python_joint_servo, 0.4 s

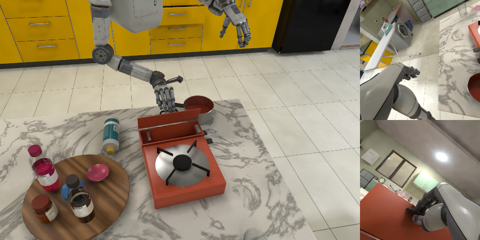R joints 4 15 -48 78 -90 -72 114, 474 -159 160, 78 -36 -52, 47 -22 86, 6, tips 15 34 125, 19 55 124, 5 55 123, -13 57 121, -27 56 109. L joints 39 43 -25 123 40 -101 40, 451 192 351, 0 0 -100, -100 0 0, 96, tips 15 12 123, 21 -106 124, 4 -106 125, -13 -107 122, -28 -104 102. Torso joints 693. Camera 1134 -696 845, -57 50 -66, 65 76 2
right.servo_j([0.069, 0.254, -0.832, 1.354, -1.567, -1.259, 1.983])
right.gripper.move(0.006)
right.move_thumb(0.015, 0.034, 0.125)
right.move_index(0.019, 0.055, 0.124)
right.move_middle(0.005, 0.055, 0.123)
right.move_ring(-0.013, 0.057, 0.121)
right.move_little(-0.027, 0.056, 0.109)
left.servo_j([0.677, 0.753, -0.436, 2.152, 0.700, -1.755, 0.700])
left.gripper.move(0.096)
left.move_thumb(0.015, 0.012, 0.123)
left.move_index(0.021, -0.106, 0.124)
left.move_middle(0.004, -0.106, 0.125)
left.move_ring(-0.013, -0.107, 0.122)
left.move_little(-0.028, -0.104, 0.102)
torso.move(0.693)

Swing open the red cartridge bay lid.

right.servo_j([0.035, 0.251, -0.847, 1.375, -1.584, -1.284, 1.978])
right.gripper.move(0.005)
right.move_thumb(0.016, 0.038, 0.122)
right.move_index(0.019, 0.057, 0.124)
right.move_middle(0.005, 0.058, 0.123)
right.move_ring(-0.012, 0.060, 0.121)
right.move_little(-0.027, 0.058, 0.109)
left.servo_j([0.677, 0.754, -0.436, 2.153, 0.700, -1.755, 0.701])
